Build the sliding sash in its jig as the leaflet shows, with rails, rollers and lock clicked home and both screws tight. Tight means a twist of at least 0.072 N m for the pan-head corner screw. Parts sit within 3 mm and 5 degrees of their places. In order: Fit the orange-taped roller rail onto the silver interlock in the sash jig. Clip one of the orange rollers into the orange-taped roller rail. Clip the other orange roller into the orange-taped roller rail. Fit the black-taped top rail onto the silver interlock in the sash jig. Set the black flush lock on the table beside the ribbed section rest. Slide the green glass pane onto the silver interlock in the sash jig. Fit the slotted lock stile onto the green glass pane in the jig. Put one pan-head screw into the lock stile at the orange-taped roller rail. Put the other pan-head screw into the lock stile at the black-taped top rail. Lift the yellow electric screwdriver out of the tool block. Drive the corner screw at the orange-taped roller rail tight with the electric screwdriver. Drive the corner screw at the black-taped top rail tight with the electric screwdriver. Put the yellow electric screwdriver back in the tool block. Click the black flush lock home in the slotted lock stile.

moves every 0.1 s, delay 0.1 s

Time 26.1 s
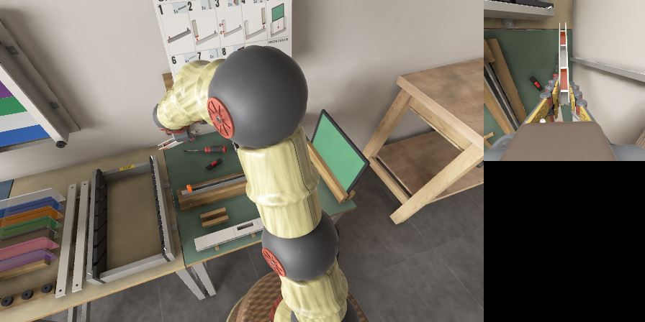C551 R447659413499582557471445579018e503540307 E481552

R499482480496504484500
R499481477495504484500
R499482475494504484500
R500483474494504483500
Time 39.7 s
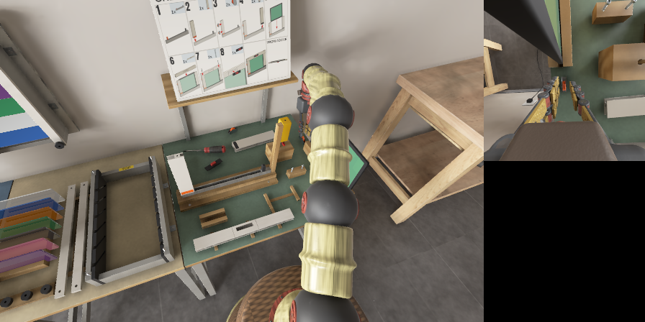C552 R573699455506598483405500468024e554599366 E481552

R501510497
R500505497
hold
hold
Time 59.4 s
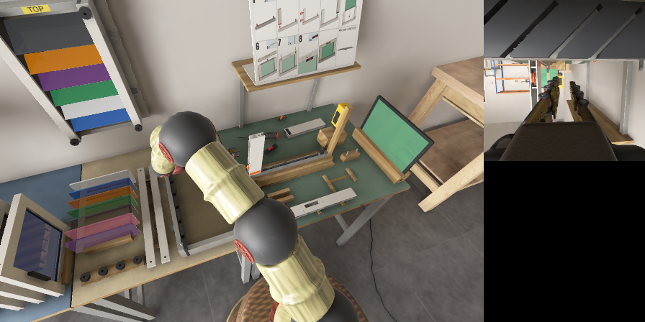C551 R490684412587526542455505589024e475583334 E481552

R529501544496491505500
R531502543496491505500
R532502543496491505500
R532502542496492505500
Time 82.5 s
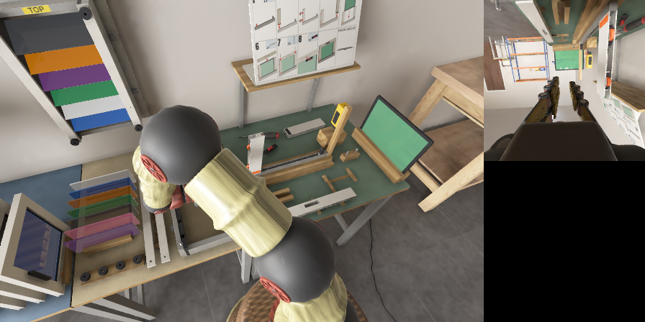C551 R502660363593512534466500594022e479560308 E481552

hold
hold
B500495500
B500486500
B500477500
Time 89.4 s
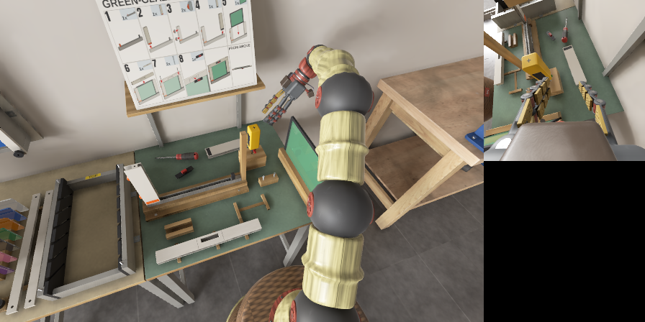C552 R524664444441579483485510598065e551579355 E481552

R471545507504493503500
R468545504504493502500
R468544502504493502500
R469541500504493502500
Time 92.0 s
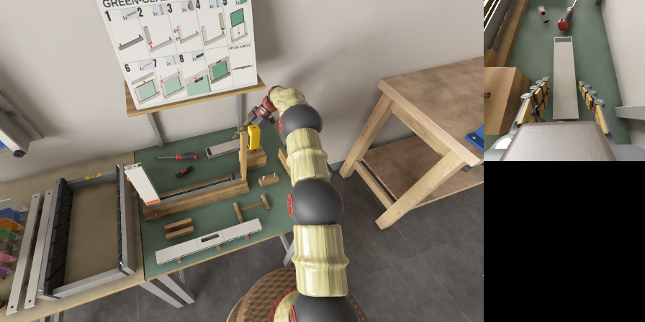C552 R495708448440577477462498592065e538608369 E481552

R499499499500500500460
R500498499500500500460
hold
R500498498501500500460
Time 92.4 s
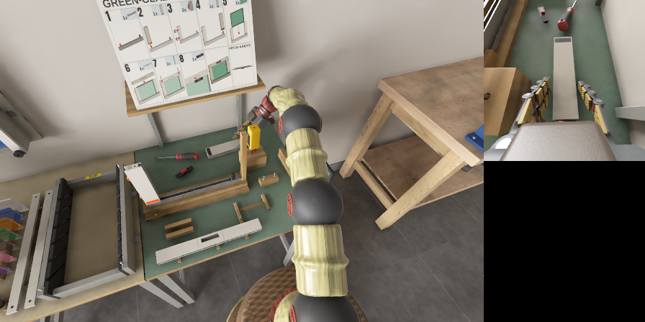C552 R495708448440576476462499592059e538608369 E481552

R499498498501500500460
R499498498500500500490
R499499499500500500490
R499498499500500500490
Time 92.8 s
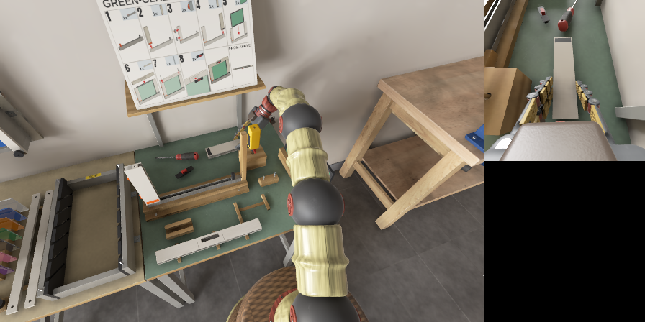C552 R495708448440577477462498592051e538608369 E481552

hold
R500493498
R502483498
R508470499500501499500
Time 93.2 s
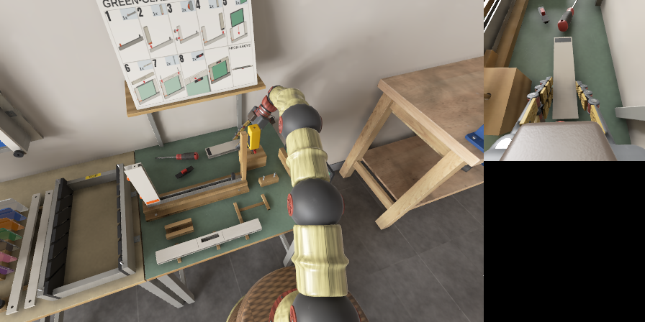C552 R495707448440576476462498592050e538608368 E481552

R516461498499502498500
R523455498498502498500
R526453498497503498500
R526453497497503497500
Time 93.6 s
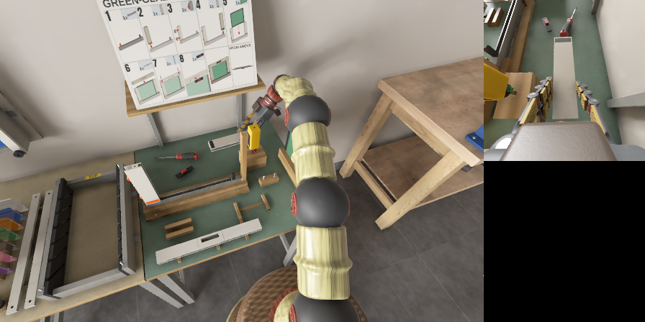C552 R501692448441578477464500593050e541598365 E481552

R525452496498503497500
R525450495498503496500
R525450494498503496500
R524451492498503496500
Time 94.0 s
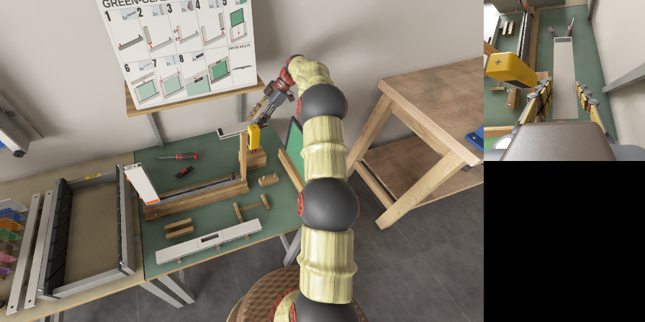C552 R513672447444580478469505595050e545586360 E481552

R522451490498503495500
R521452485498503493500
R521454480498503492500
R521457474497502491500
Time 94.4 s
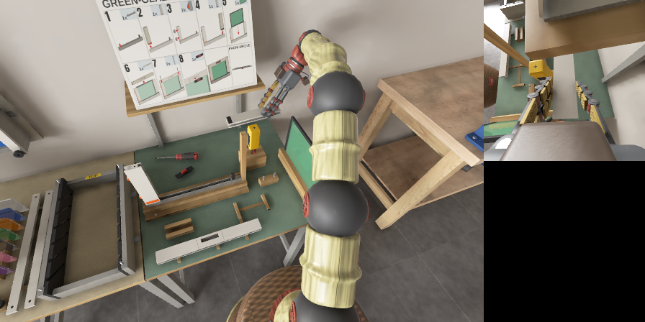C552 R523651443449583479475509596050e548575353 E481552

R522461468497501489500
R522467463497501487500
R522471459497501485500
R520478456496501483500
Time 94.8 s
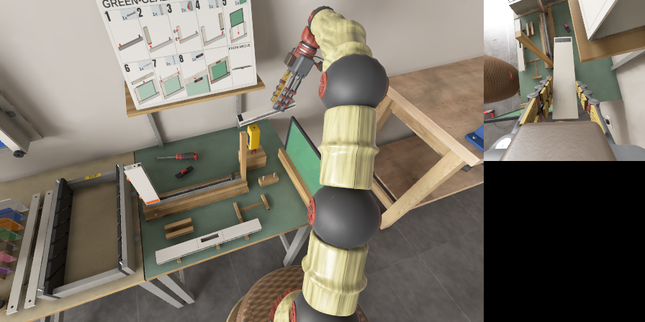C552 R533635430462590477480516597050e547560341 E481552

R518486454496501482500
R514496455497502481500
R509503457498502481500
R503510459498502481500
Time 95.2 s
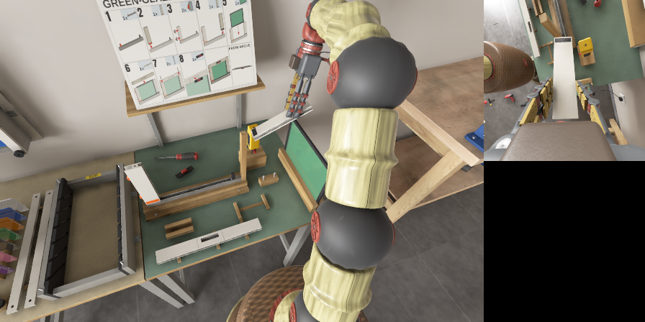C551 R541629412485596474489524596050e543546325 E481552

R500514462499502481500
R497518464500502481500
R495520465501502482500
R494522466502502482500e485492486
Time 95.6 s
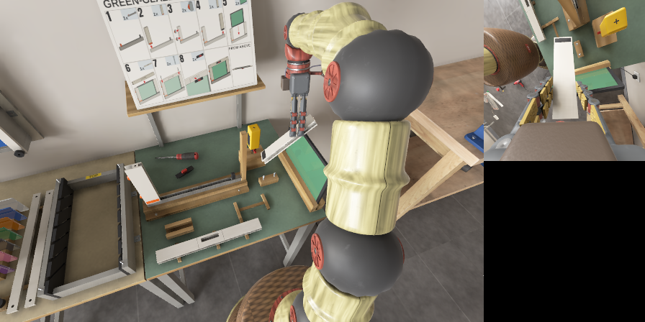C551 R542635396511596474500526596050e537539313 E481552

R494524467502502482500e485495490
R493525468502502482500
R493526469502502482500
R493525470503501482500
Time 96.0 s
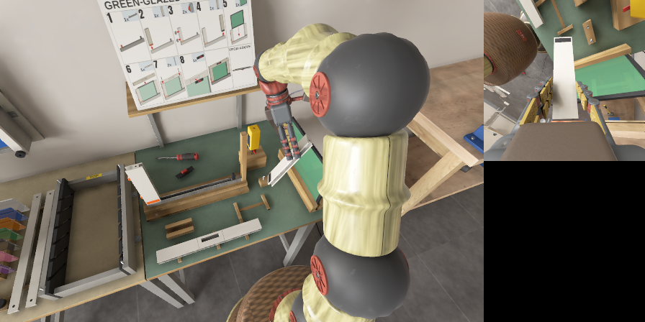C551 R539647382536590476510522597050e531537306 E481552

R493526470503501483500
R493526470504501483500
R492527471504501483500
R493525473504501484500
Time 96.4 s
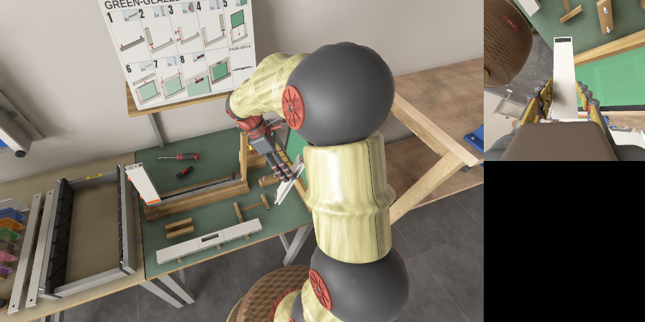C551 R536659369559578480516513598050e523539306 E481552

R494522477503501486500
R497520483502501491500
R500517491
R501512497500500499500
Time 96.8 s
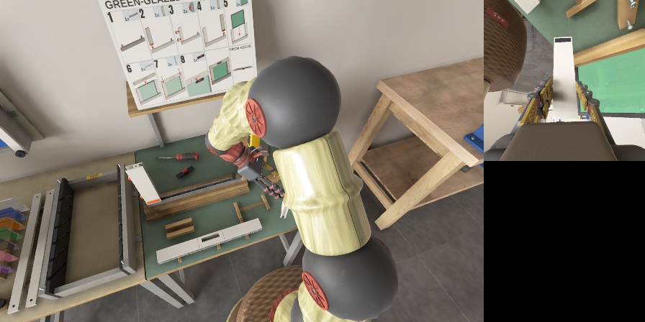C551 R533670360574565483519505598050e514545311 E481552

R501504499500500500500
hold
hold
hold
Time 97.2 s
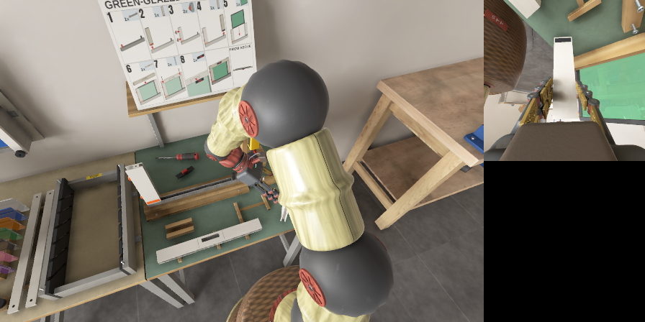C551 R533674359575564483519504598050e512547312 E481552

hold
R502499500
R503499501
hold
R502499500
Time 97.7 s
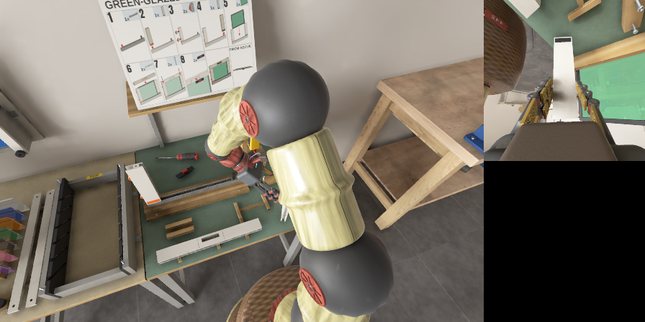C551 R533674359575564483519504598050e513547313 E481552

hold
hold
R501501500502500500500
R500504500503499500500
R501504500502499500500
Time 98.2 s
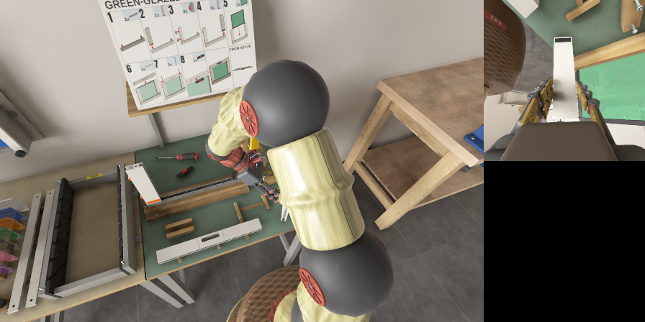C551 R533674359575564483519503598050e512547313 E481552

R501503500501500500519
hold
R501500499
hold
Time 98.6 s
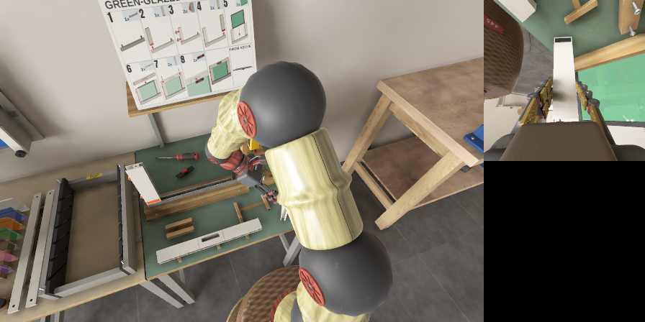C551 R533676360575564485519501598050e512548313 E481552

Re498498505
hold
hold
hold
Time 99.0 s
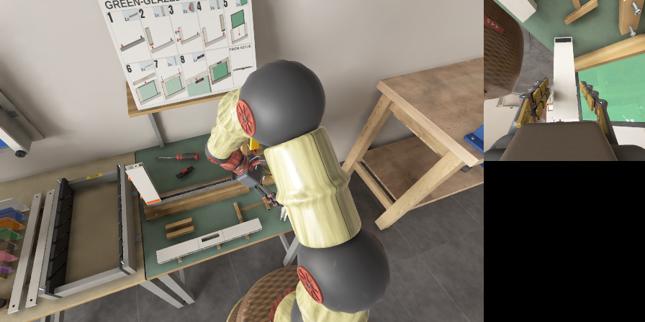C551 R533676360575565485518501598070e512548314 E481552

R500497500
R493491501
R485484502501500501500
R482481500501498502500
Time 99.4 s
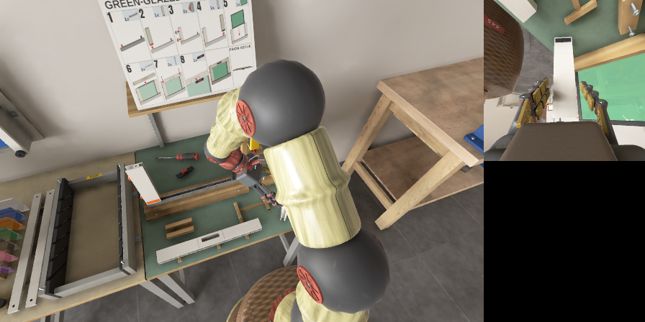C551 R531675360575565485518501598070e511547313 E481552

R484481496501495503500
R491484491501492505500
R498487486501489507500
R503488484501486508500
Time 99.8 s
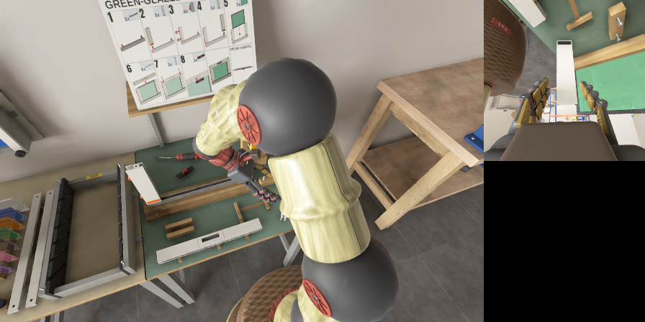C551 R525668358573568492511500599070e513542304 E481552

R505488485501484509474
R506488487501484509500
R507488489502484509500
R508487491502484508500
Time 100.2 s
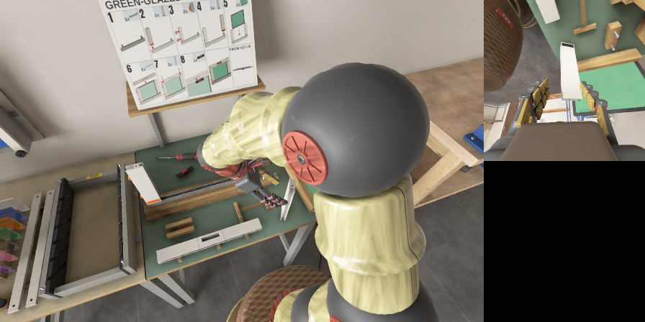C551 R526663353563577509488498599069e523534287 E481552

R509487493501484508500
R509488495500484508500
R510488496501484507500
R511488496501484507500
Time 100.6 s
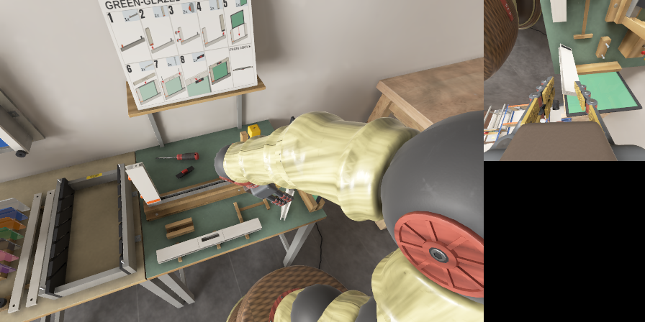C551 R529658350549583525464493593043e536530267 E481552

R512490496500483506500
R512491498501483505500e517507458
R511493499501483504500e512511458
R510494499501482503500
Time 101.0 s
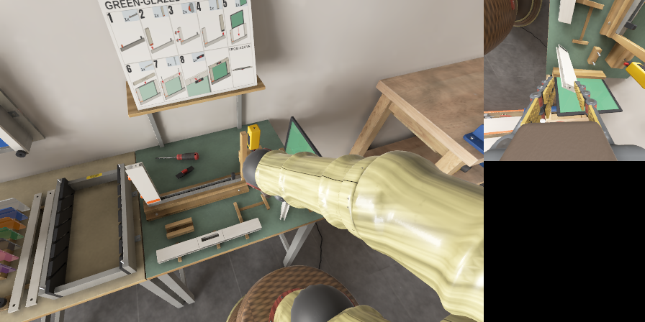C551 R533653349533587537443487581044e546530248 E481552

R509495499501482501500
R507497499502482499500
R505498499503482497500
R502499498503483495500
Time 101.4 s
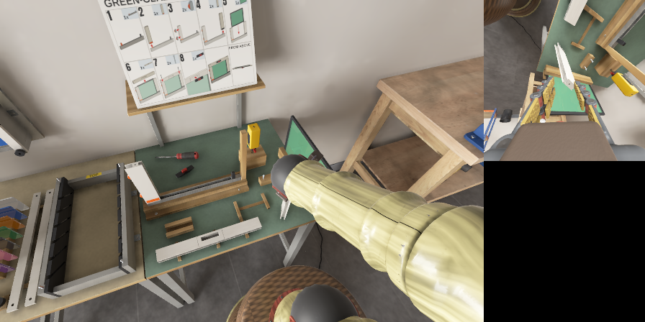C551 R537651349520586546423484562044e547532234 E481552

R499500498503483493500
R498502498504484492500
R498504499504485492500
R499506497504486492500
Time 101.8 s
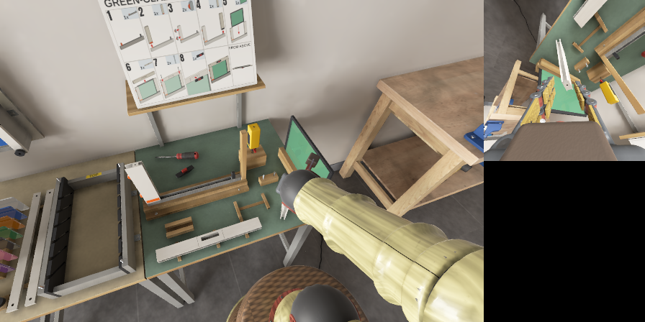C551 R537651349515582555409490540044e548535228 E481552

R500507497504487492500
R501506498503490493500
R501504499502493495500
hold
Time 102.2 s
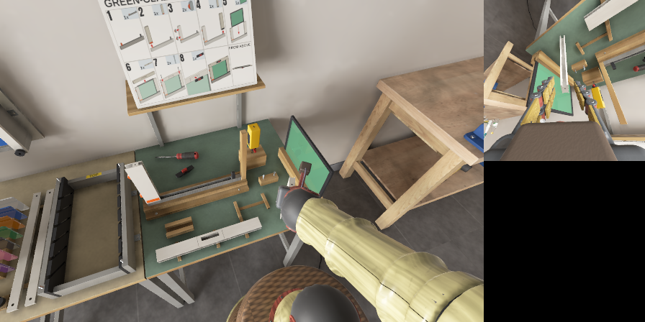C551 R536654348514577562402500521044e549539225 E481552

hold
Re504528480
Re504528480
Re500503498
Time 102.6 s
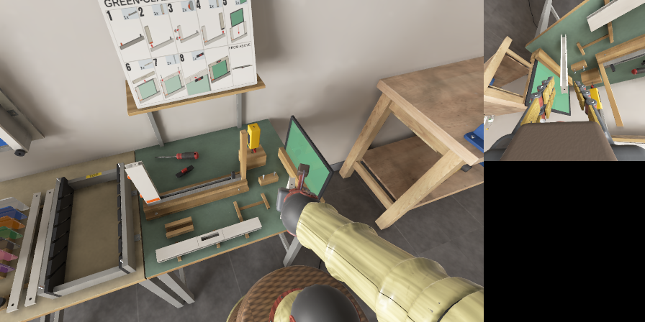C551 R536655348513576563402502518044e550539224 E481552

hold
R501500501
R502506505
R504513511
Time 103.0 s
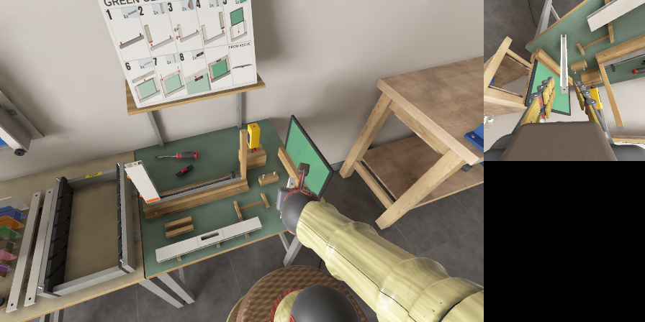C551 R536655348513576563402502518044e550540224 E481552

R504516514500499501500
R504516514
R504514513
R504511510
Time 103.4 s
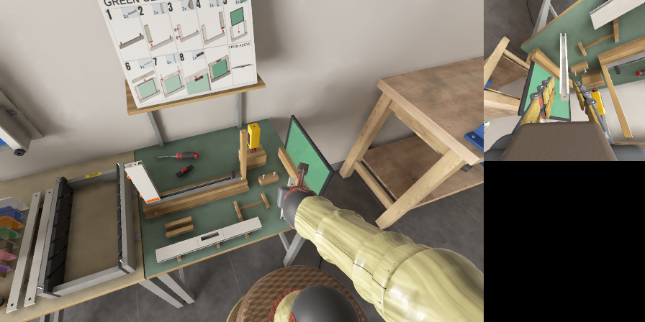C551 R538662354512577563402501518044e545541232 E481552

R503506505
hold
R500498499501500501500
R500498499501500501460
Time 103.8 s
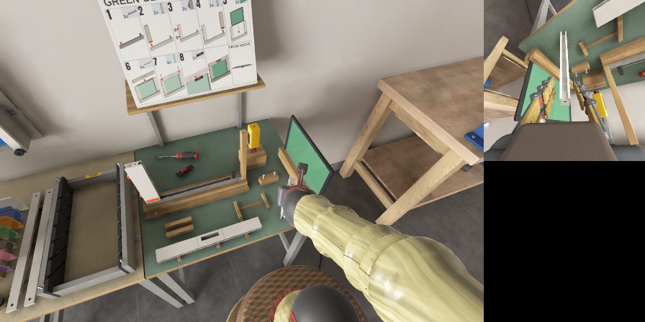C551 R538665356512576563402501518044e543543236 E481552

R501499500500500500460
R501499500500500500460
hold
R501498499500500500460
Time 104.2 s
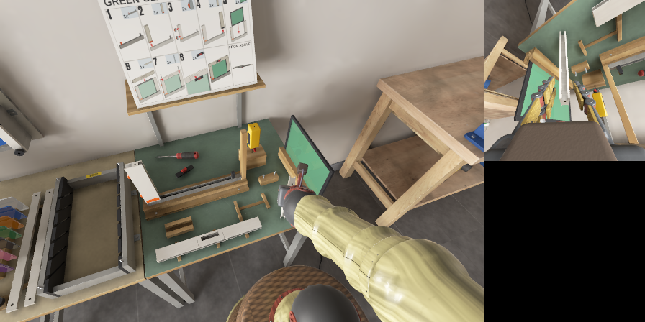C551 R538665356512576564402500518038e543543235 E481552

hold
R501499500
hold
hold
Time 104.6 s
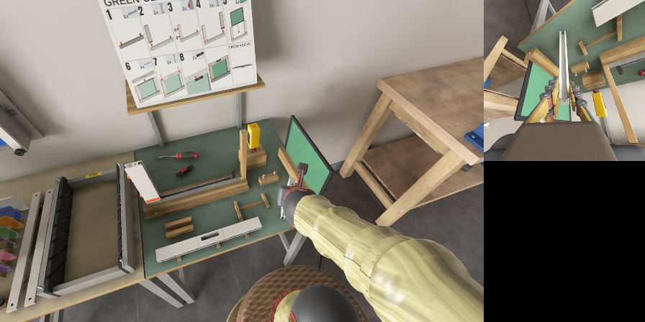C551 R538665357512576564402501518018e543543236 E481552

hold
R501498500
R500490500e502499495
R498482502500502500500e504496493
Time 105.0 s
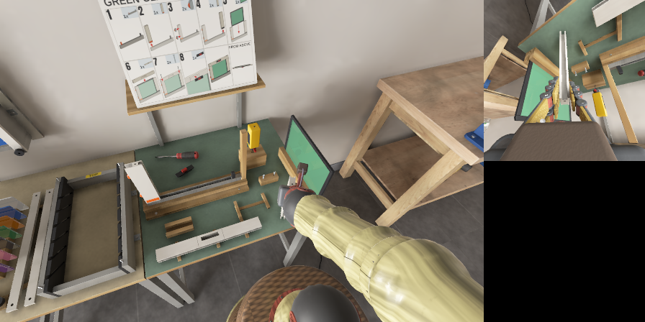C551 R538664356512576564402501518018e543543235 E481552

R492480506500505500500e508494504
R484483511499509501500
R475485516498513501500
R468483519498516501500
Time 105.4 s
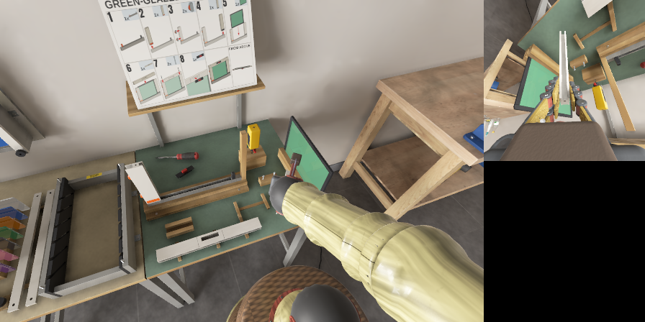C551 R533658360518577561404500528018e546542238 E481552

R465483518499517500500
R464482516499517500500
R464482515500518500500
R465482515500518501500
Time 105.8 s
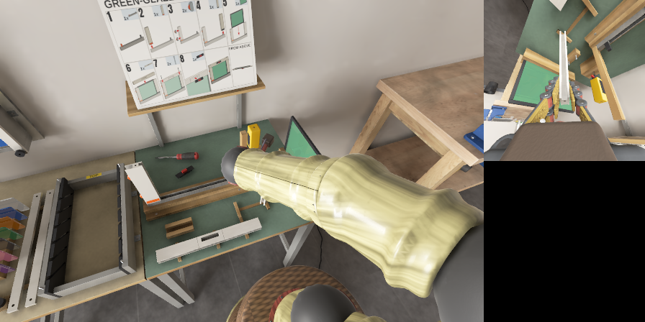C551 R517651367533579552415502552018e543539256 E481552

R465483515500517500500
R465482514500517500500
R465482514500517500500
R466483515500517500500
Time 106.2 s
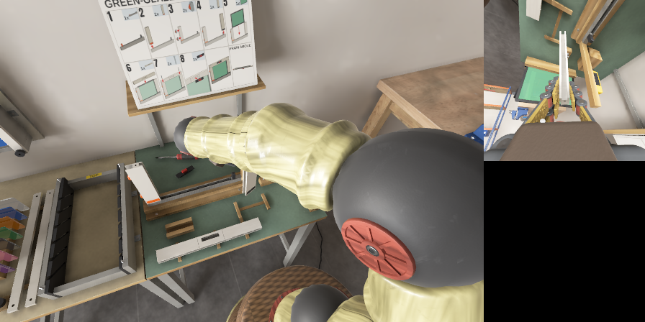C551 R501644373546579540432503573018e530538274 E481552

R467484517500517499500
R468486519501517499500
R474490522502516499500
R482494525502514499500
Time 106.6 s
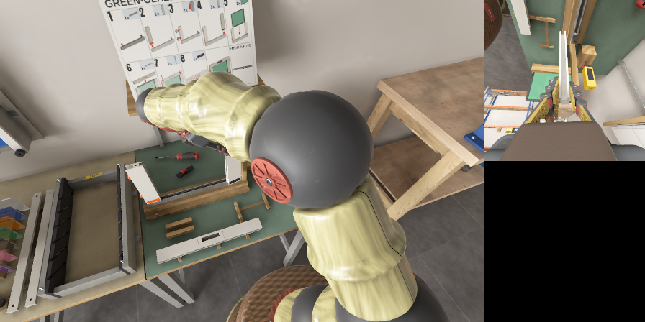C551 R486638381556578527453504588018e515541289 E481552

R494499522502510499500
R504503517502506500500
R511505510
R514504505501500500500
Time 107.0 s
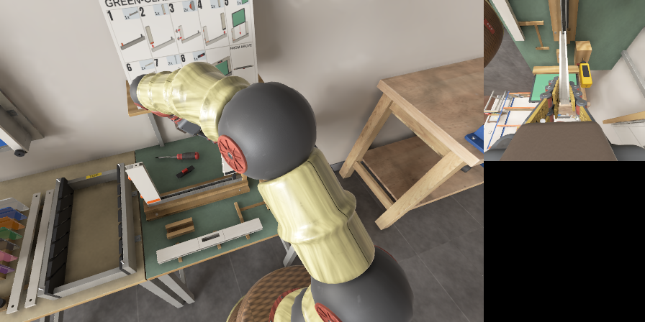C551 R484639390560577520466502594018e507547300 E481552

R510503501
hold
hold
hold
